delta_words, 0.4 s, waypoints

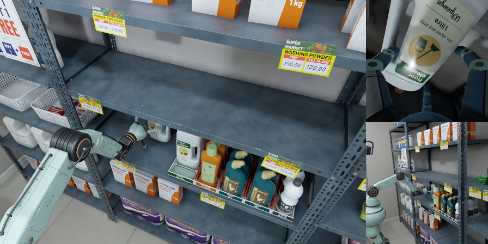R -168 931 1003, 53 -1 85, -85 0 53, 124, tips 0 -70 147, 60 35 147, -61 35 147. Base. Camera 1071, 0 69 72, 100 0 0

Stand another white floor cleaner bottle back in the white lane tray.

R right 9 away 13 tipaway 0 open 1t500500500i500500500m501500500 B500500500
